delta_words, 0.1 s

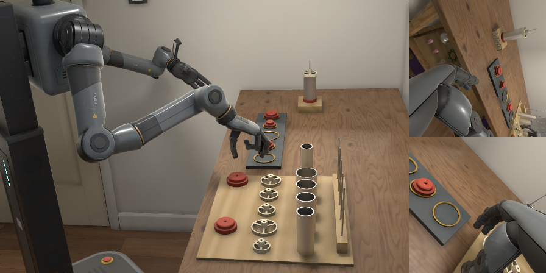R 75 744 1517, 0 100 -1, 100 0 4, 62, tips 17 7 124, 27 86 125, 6 86 124, -13 40 67. L -87 684 2090, 28 -3 -96, -71 -68 -18, 96, tips 17 13 122, 29 -106 123, 6 -107 125, -18 -107 121. Base. Camera 821, -3 41 91, 100 8 0

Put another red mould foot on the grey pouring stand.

R left 14 down 1 near 51 cw 2 open 1t500500500i500500500m500500500r500500500 L right 0
